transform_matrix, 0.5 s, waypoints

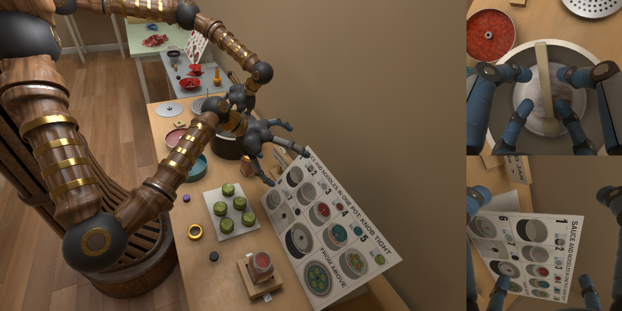R 680 -402 256, 74 -19 -64, 32 -74 59, 187, tips 0 -104 179, 103 0 179, 0 103 179, -103 0 179. L 639 -9 186, -28 46 -84, 41 85 33, 56, tips 0 38 179, 37 0 178, 0 -38 179, -38 0 179. Base. Camera 309 -892 804, 27 67 -69, 94 -35 3
right matrix: 0.591 0.319 0.741 0.680 0.643 -0.741 -0.194 -0.402 0.487 0.591 -0.643 0.256; gripper: 0.187; thumb: 0.000 -0.104 0.179; index: 0.103 0.000 0.179; middle: 0.000 0.103 0.179; ring: -0.103 0.000 0.179
left matrix: -0.871 0.406 -0.277 0.639 0.251 0.852 0.459 -0.009 0.422 0.330 -0.844 0.186; gripper: 0.056; thumb: 0.000 0.038 0.179; index: 0.037 0.000 0.178; middle: 0.000 -0.038 0.179; ring: -0.038 0.000 0.179
base: 0.000 0.000 0.000

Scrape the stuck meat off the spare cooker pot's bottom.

left matrix: -0.882 0.381 -0.277 0.617 0.227 0.858 0.460 0.026 0.413 0.343 -0.843 0.127; gripper: 0.060; thumb: 0.000 0.040 0.179; index: 0.040 0.000 0.179; middle: 0.000 -0.040 0.179; ring: -0.040 0.000 0.179
